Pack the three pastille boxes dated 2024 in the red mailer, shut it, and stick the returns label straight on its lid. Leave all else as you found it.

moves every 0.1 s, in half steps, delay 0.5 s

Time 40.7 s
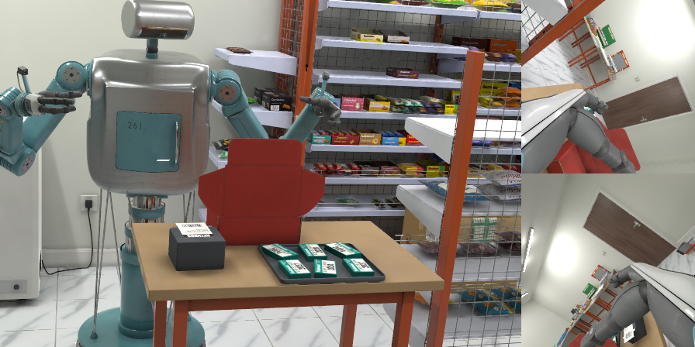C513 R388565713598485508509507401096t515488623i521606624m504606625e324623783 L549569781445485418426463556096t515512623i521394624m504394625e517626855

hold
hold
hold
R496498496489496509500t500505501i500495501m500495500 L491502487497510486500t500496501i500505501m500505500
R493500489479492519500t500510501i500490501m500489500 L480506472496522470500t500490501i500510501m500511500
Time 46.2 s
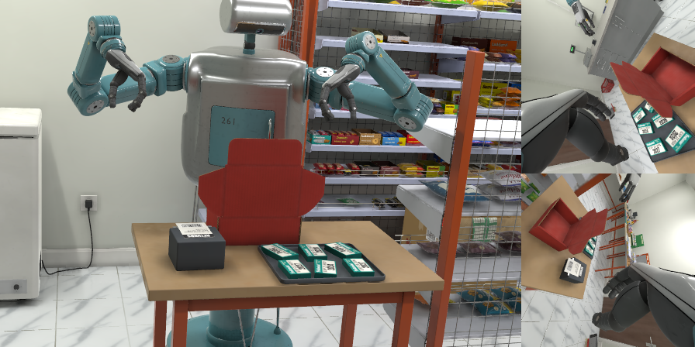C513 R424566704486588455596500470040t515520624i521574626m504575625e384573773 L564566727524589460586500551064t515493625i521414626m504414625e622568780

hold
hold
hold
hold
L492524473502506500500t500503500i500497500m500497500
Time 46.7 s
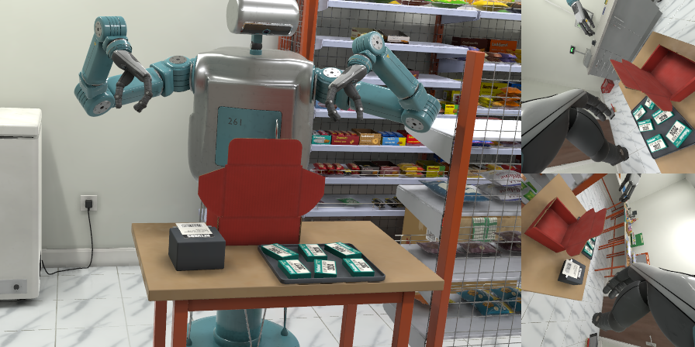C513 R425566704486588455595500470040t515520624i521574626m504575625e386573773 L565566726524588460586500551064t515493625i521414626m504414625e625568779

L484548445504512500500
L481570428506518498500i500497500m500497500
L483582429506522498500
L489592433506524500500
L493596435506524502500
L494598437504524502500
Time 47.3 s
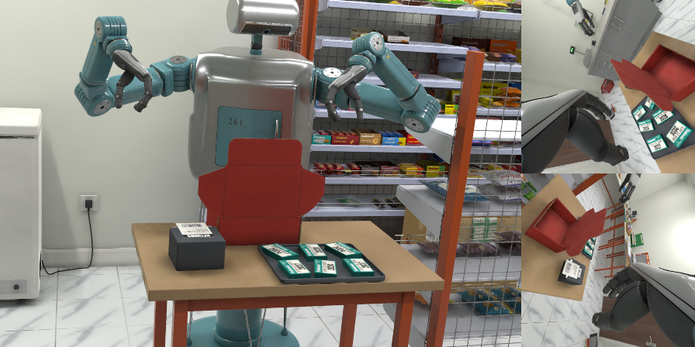C513 R425566704486588455595500470040t515520624i521574626m504575625e386573773 L565570722522589460588500548066t515494625i521413626m504413625e623571777

L494600437502524502500
L492600439500522502500
L492600439500520504500
L492598439498520504500
L492600441496520504500
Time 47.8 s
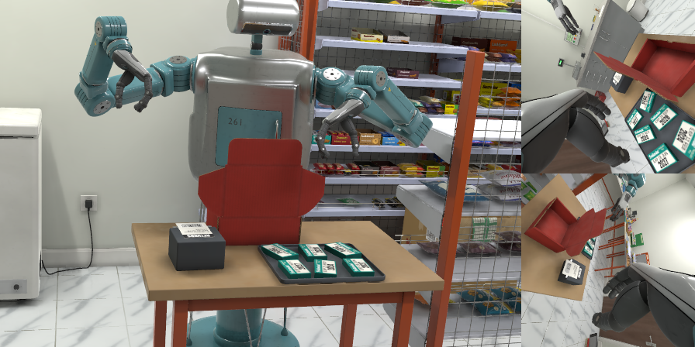C513 R425566704486588455595500470040t515520624i521574626m504575625e386573773 L561593704514592462596497529070t515496625i521411626m504411625e617583773

L490600441494518504500
L492596443494518504500
L493580453494514504500
L494560466494510504500
L497534482
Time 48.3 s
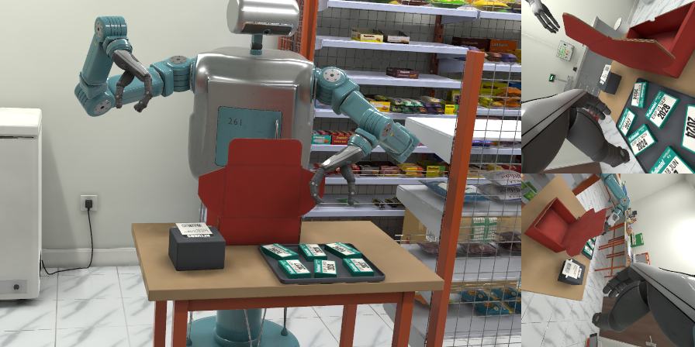C513 R425566704486588455595500470040t515520624i521574626m504575625e386573773 L558619687503592461600501510070t515496625i521411626m504411625e606593768

L498510494496502500500
hold
hold
L502522498
L502544498
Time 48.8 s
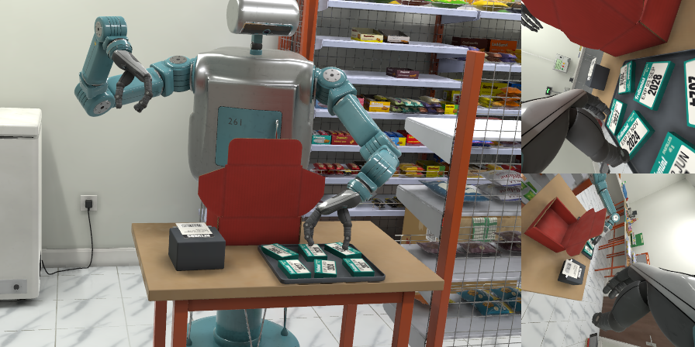C513 R425566704486588455595500470040t515520624i521574626m504575625e386573773 L556641675495590457600504497070t515496625i521411626m504411625e594597761

L500548498
L500536498
L498528500
L500526500
L500518500
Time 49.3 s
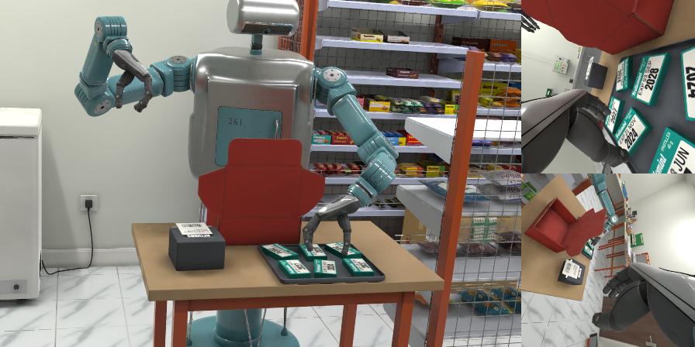C513 R425566704486588455595500470040t515520624i521574626m504575625e386573773 L556644675495590456600504496070t515496625i521411626m504411625e592598761

L500506500
hold
hold
L502502500t501495500i500504500m500505500
L502500500
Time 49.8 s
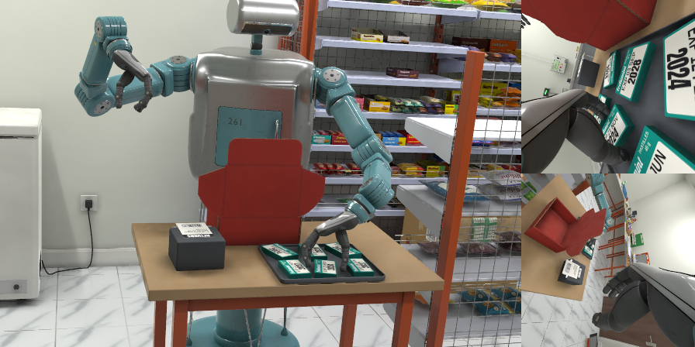C513 R425566704486588455595500470040t515520624i521574626m504575625e386573773 L556653675494590456600504496070t515496624i521411626m504411625e589600761

Lm500505500
L500500500t501495500i500504500m500505500
Li500504500m500505500
Lt501495500i500504500m500505500
Lt501495500i500504500m500505500
Li500505500m500505500
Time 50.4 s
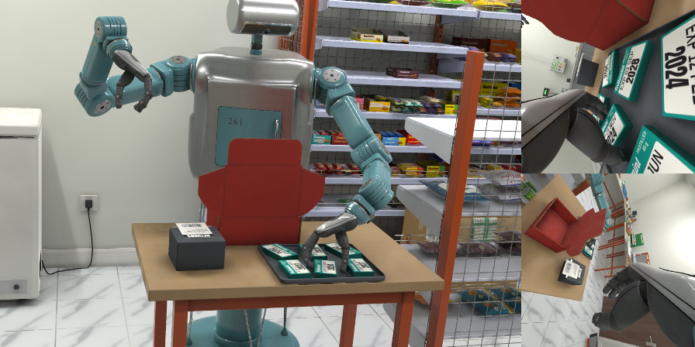C513 R425566704486588455595500470040t515520624i521574626m504575625e386573773 L556653675495590456600504496064t514493624i521413626m504415625e590600761

Lt501500500i500505500m500502500
Li500505500m500499500
Li500505500m500499500
Lt500499500i500501500m500501500
Lt500494500i500503500m500503500
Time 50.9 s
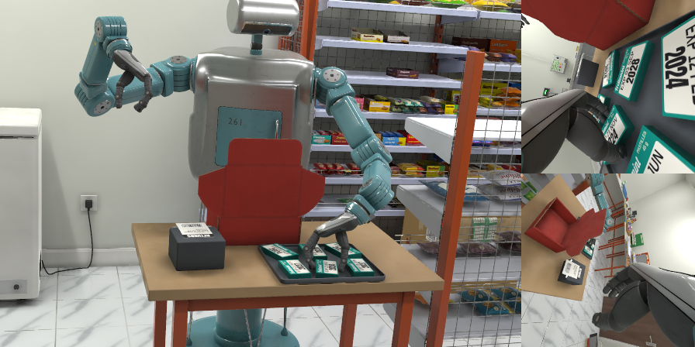C513 R425566704486588455595500470040t515520624i521574626m504575625e386573773 L556653675495590456600504496054t515489624i521419626m504421625e590600761

Lt500489499i500505499m500504499
L500496500502500500500t501486499i500508499m500504499
L500470500504500500500t501488499
L500440502506502498500t501487499i500509499m500505499
L505420520516504497500
L507412541524506496500
L508410559526506496500e544464505
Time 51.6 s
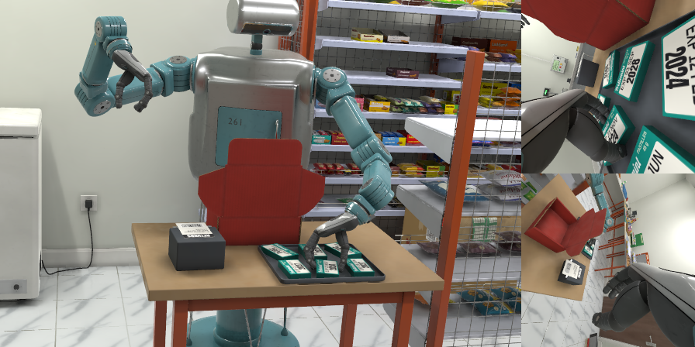C513 R425566704486588455595500470040t515520624i521574626m504575625e386573773 L556653675495590456600504496050t515488624i521423626m504423625e590599761

L509412571524504496500
L510414579520504495500
L508416581518504497500
L504420583516502497500
L502422584514500497500
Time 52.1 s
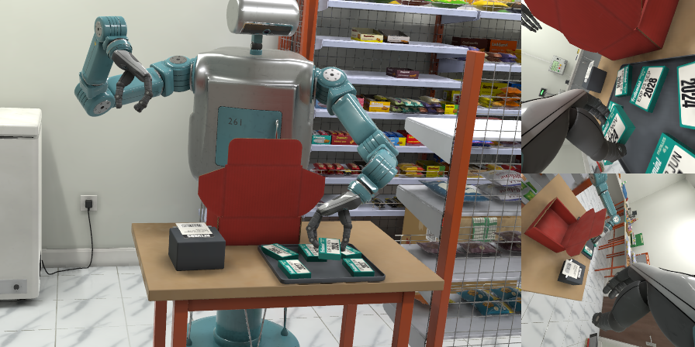C513 R425566704486588455595500470040t515520624i521574626m504575625e386573773 L557635681496595468600502494049t515487624i521424626m504423625e597592760

L498424588514500497500
L495426592512500497500
L487432593512500497500
L479438595510500499500
L465448592508498499500
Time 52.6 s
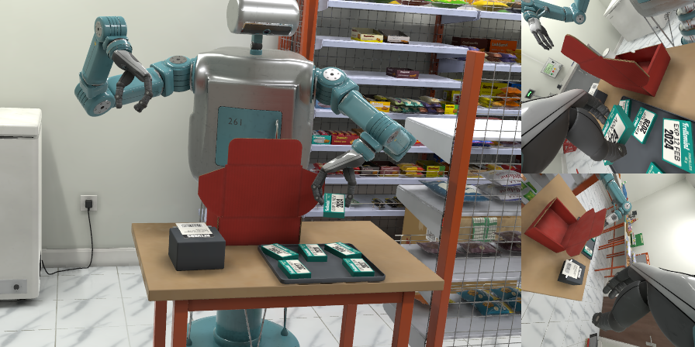C513 R425566704486588455595500470040t515520624i521574626m504575625e386573773 L559613702499599484600499492049t515487624i521424626m504423625e610586767

L453460589506496498500
L437484574502494498500
L424508555498492498500
L411534534494490500500
L407552517492488501500
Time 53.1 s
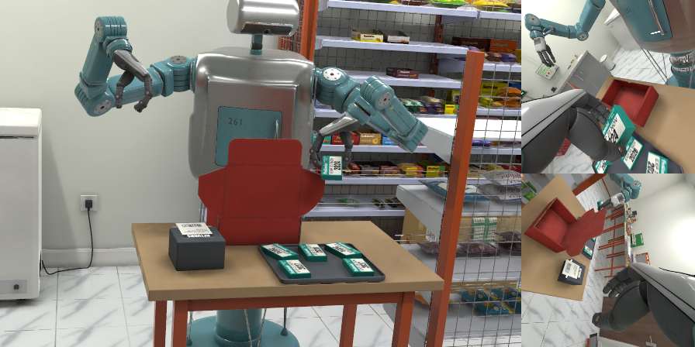C513 R425566704486588455595500470040t515520624i521574626m504575625e386573773 L556595727502600493600497492049t515487624i521424626m504423625e617581773

L408566503488488501500
L410572492484488501500
L413578484482488503500
L417582480480486503500
L425588477474482504500
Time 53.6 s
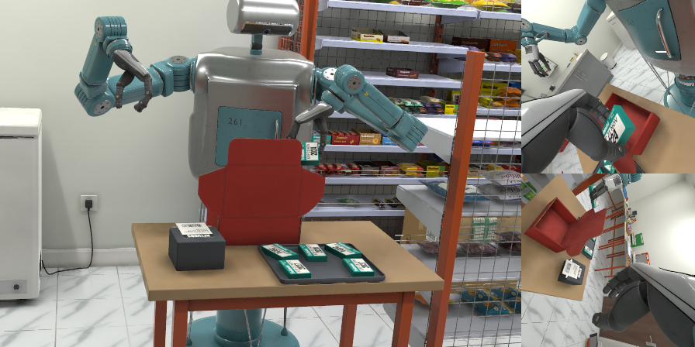C513 R425566704486588455595500470040t515520624i521574626m504575625e386573773 L538597742506599491600494500049t515487624i521424626m504423625e612585769

L433586477468480504500
L459566485468480504500
L482542493472482504500
L496522498482490503500
hold
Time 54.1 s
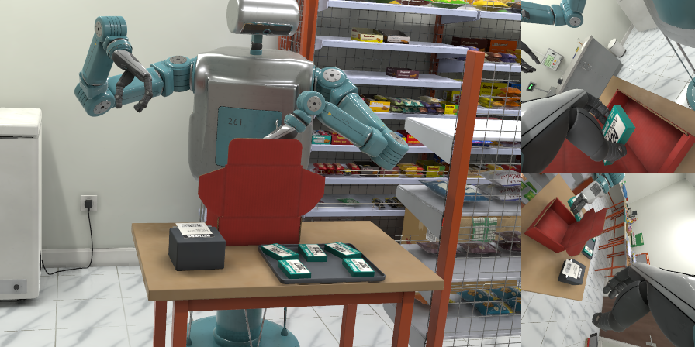C513 R425566704485588455595500470040t515520624i521574626m504575625e386573773 L515617738507597477599496513049t515487624i521424626m504423625e598600766

L500502498
hold
hold
hold
L500524500
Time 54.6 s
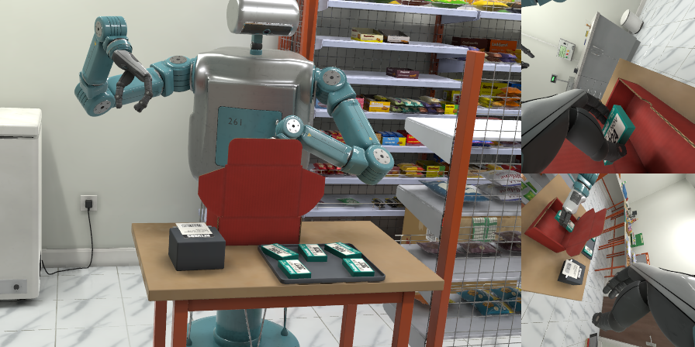C513 R425566704486588455595500470040t515520624i521574626m504575625e386573773 L507629734509590457596504527049t515487624i521424626m504423625e594609772

L500550500
L502566500
L502570500
L500570500
L498564500
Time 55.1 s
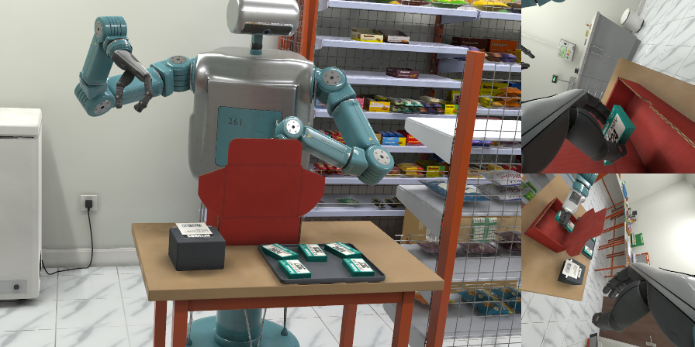C513 R425566704486588455595500470040t515520624i521574626m504575625e386573773 L507631734509590457596504527049t515487624i521424626m504423625e594609772

L500548500
L500530502
L500516502
hold
hold
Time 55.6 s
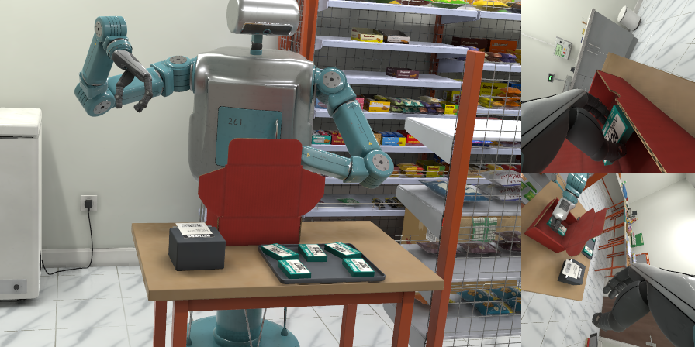C513 R425566704486588455595500470040t515520624i521574626m504575625e386573773 L507649734509590457596504527049t515487624i521424626m504423625e595614780

hold
Lt500493500i500504500m500502500
Lt500501500i500501500m500501500
Li500499500m500499500
Lt500501500i500498500m500498500
Lt500501500i500497500m500497500
Lt500502500i500497500m500497500
Lt500505500i500491500m500493500
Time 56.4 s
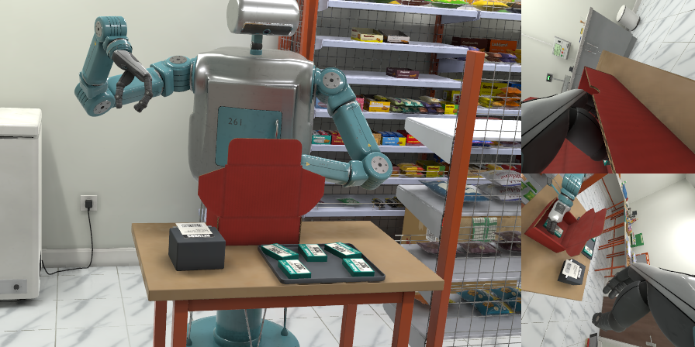C513 R425566704486588455595500470040t515520624i521574626m504575625e386573773 L507653734508590457596504527051t515489625i521423626m504423626e595615782

Lt500503500i500493500
Lt500501500m500495500
hold
L500484500
L500454500
L500428500e502478470
L500418500e501474464
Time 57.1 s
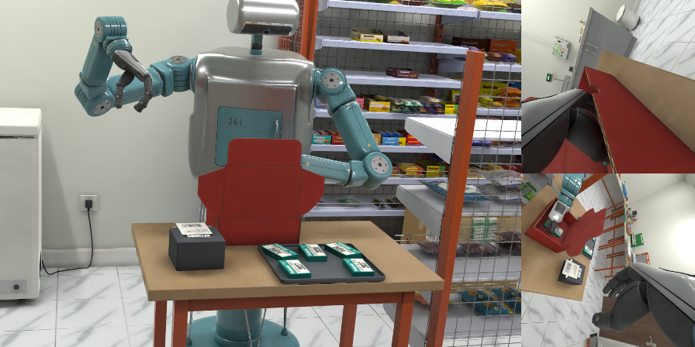C513 R425566704486588455595500470040t515520624i521574626m504575625e386573773 L507653734509590457596504527064t515493625i521414626m504415626e595615782

L504416498510496501500
L508416501530488502500
L522412508544482503500
L541406515548478501500
L561406520546480501500
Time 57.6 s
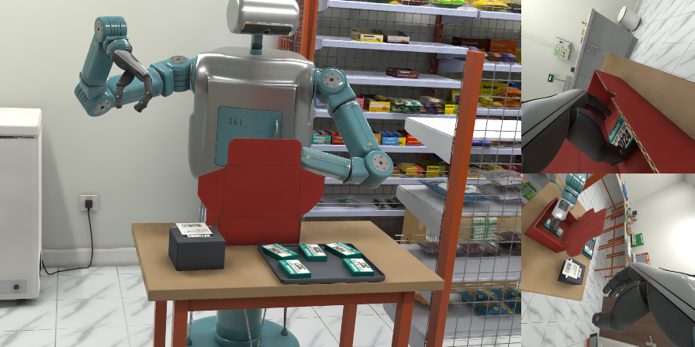C513 R425566704486588455595500470040t515520624i521574626m504575625e386573773 L507642734508590457596504527064t515493625i521414626m504414626e595611776

L577412522540482501500
L587424520534484498500
L597434515528486498500
L604446505524486498500
L611458496520488495500e583438540
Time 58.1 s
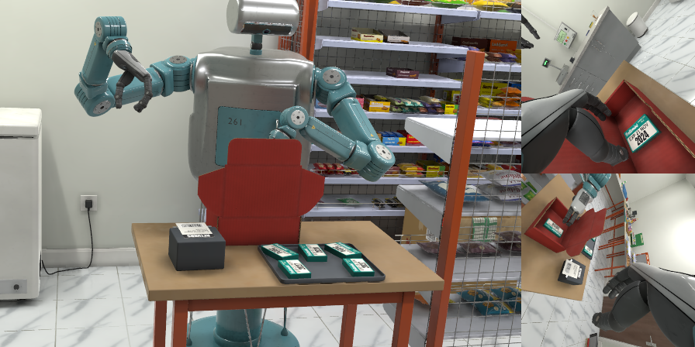C513 R425566704486588455595500470040t515520624i521574626m504575625e386573773 L514619738511599487592495539064t515493625i521414626m504414626e595601765

L613470486514490495500
L614482474508490497500
L609498460502492496500
L602512445496494494500
L589528434490496493500
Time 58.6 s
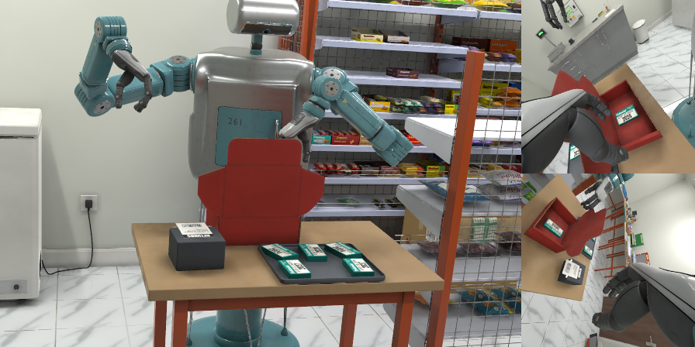C513 R425566704486588455595500470040t515520624i521574626m504575625e386573773 L538601742511598515586483548064t515493625i521414626m504414626e611587770

L574542425484498493500
L552558422478500492500
L532574420473500492500e490534505
L509586426464502493500
L490596439458504493500
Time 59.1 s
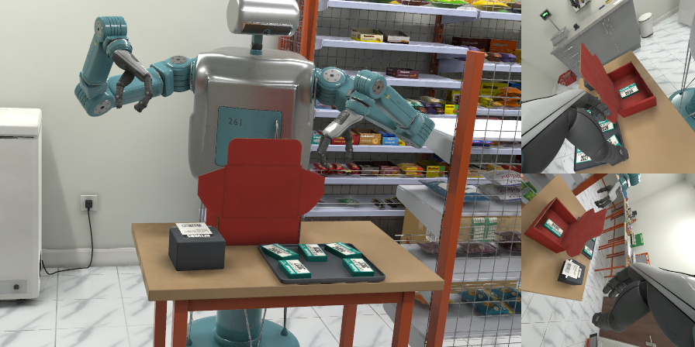C513 R425566704486588455595500470040t515520624i521574626m504575625e386573773 L567599732513597519582478554064t515493625i521414626m504414626e624580782

L477604460456504493500
L465610483454506495500
L464598501458506497500
L471572514468504498500
L481542515480504499500
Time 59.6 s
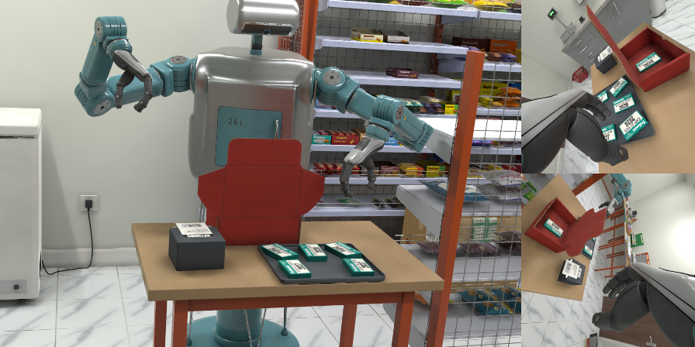C513 R425566704486588455595500470040t515520624i521574626m504575625e386573773 L577617712518598496581487557064t515493625i521414626m504414626e622588785

L489518509
hold
hold
hold
hold
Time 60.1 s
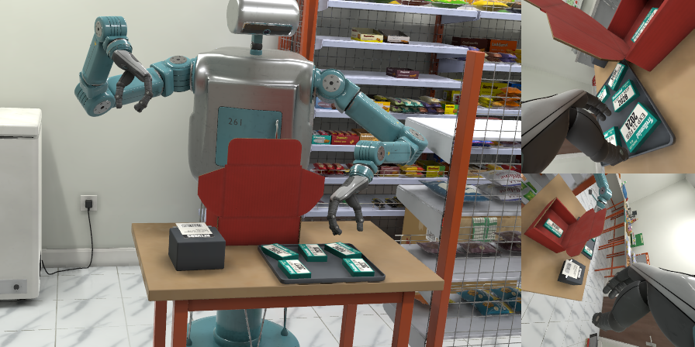C513 R425566704486588455595500470040t515520624i521574626m504575625e386573773 L571640708522591464583503556064t515493625i521414626m504414626e622598797

L500520500
L500540498
L500544500
L500532500
L494516498
L490508493
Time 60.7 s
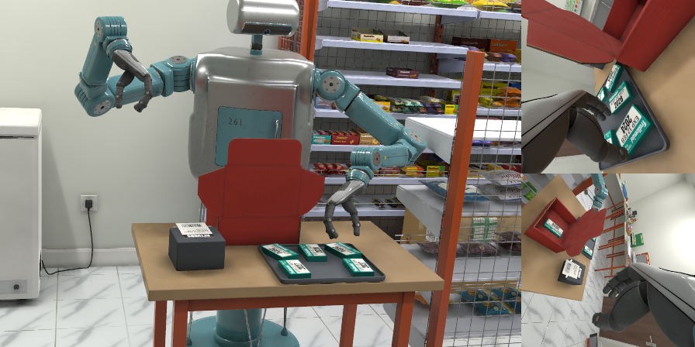C513 R425566704486588455595500470040t515520624i521574626m504575625e386573773 L570643709521590462583504555064t515493625i521414626m504414626e621599798

L494512494
L498520498
L498516502
hold
hold
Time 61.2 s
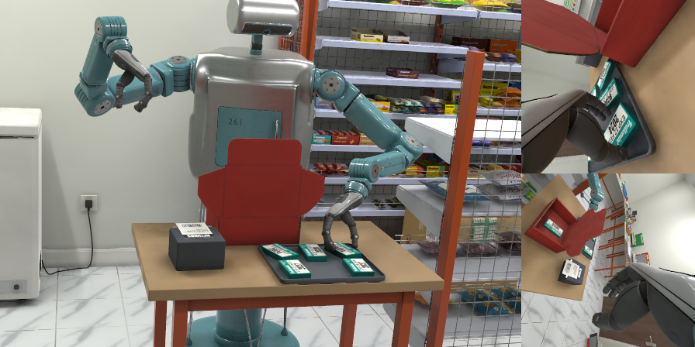C513 R425566704486588455595500470040t515520624i521574626m504575625e386573773 L569650708521590462583504555064t515493625i521414626m504414626e619602798

hold
L502500500t501495500i500503500m500505500
hold
Lt501495500m500505500
Lt501496500i500504500m500505500
Lt500496500m500505500
Lt500496500i500504500m500505500
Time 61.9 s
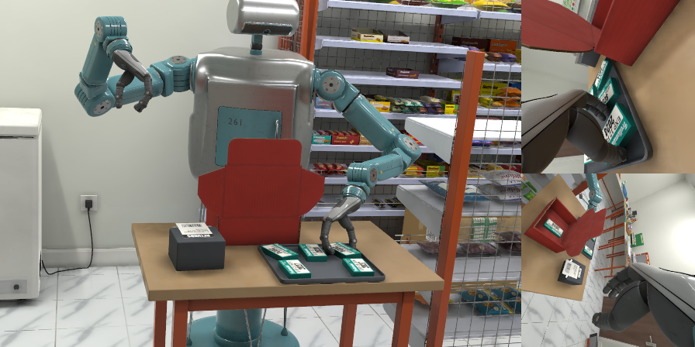C513 R425566704486588455595500470040t515520624i521574626m504575625e386573773 L568653708521590462583504555064t514493624i521414626m504414626e618603798

Lt500501500i501504500m500501500
Li501505500
L500500500i500505500
Li500505500
Li500503500
